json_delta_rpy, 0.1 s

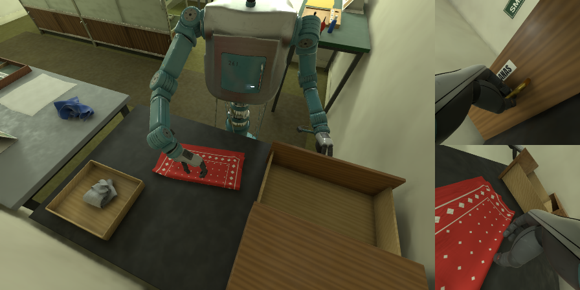R 589 -120 58, 13 3 -99, -1 100 3, 41, tips 15 19 125, 21 74 126, 4 75 126. L 444 404 71, 76 10 -64, -64 -9 -77, 0, tips 15 -40 124, 22 -53 127, 5 -53 126. Base. Camera 958 58 781, -59 -13 -80, -21 98 0

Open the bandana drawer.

{"right": {"grip": 0.42}, "left": {"thumb": {"thumb_x": -0.1, "thumb_y": 1.8, "thumb_z": -0.4}, "index": {"index_x": 0.8, "index_y": -4.2, "index_z": 0.8}, "middle": {"middle_x": 0.0, "middle_y": -1.7, "middle_z": 0.0}}}
